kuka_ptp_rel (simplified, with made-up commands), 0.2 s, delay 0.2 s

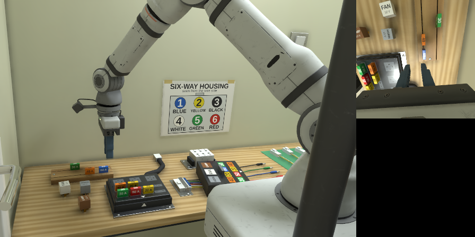R joints -38 45 93 0 42 -53, 519 357 97, -1 0 -100, 100 1 -1, 24. Torso joints 548. Base. Camera -356 488 488, 89 -36 -30, -35 -93 7

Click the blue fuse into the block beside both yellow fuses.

PTP_REL {A1 0.06, A2 1.32, A3 -0.77, A4 -0.01, A5 -0.53, A6 -0.05}
